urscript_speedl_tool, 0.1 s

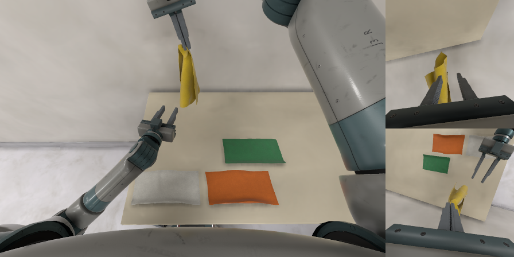R -22 298 570, 27 96 7, -96 28 -5, 2. L -100 522 460, 21 26 94, -98 1 21, 46. Base. Head 0 55. Camera 1559, 0 82 57, 100 0 0

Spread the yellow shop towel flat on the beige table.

speedl(in_tool([0.000, 0.000, 0.000, 0.00, 0.00, 0.00]), a=5) # right
rq_move(255) # right
speedl(in_tool([-0.001, -0.051, 0.003, -0.10, 0.04, 0.05]), a=5) # left
rq_move(163) # left
set_base([0.000, 0.000, 0.00])
set_head([0.00, 0.00])
